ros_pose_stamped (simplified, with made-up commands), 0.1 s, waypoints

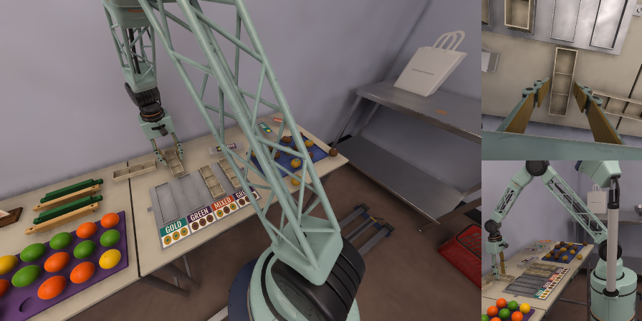R 735 185 907, 0 0 -100, -3 100 0, 66. Base. Head -30 46. Camera 50 170 1493, 60 -35 -72, -50 -87 0
pose: {position: {x: 0.7349, y: 0.1853, z: 0.9073}, orientation: {x: 0.013, y: -1.000, z: 0.002, w: 0.001}}
gripper: {position: 0.0662}
base: {forward: 0.0000, left: 0.0000, turn_left: 0.000}
head: {pan: -0.522, tilt: 0.803}

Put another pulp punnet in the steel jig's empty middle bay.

pose: {position: {x: 0.7345, y: 0.1852, z: 0.9004}, orientation: {x: 0.008, y: -1.000, z: 0.001, w: -0.001}}
head: {pan: -0.516, tilt: 0.805}
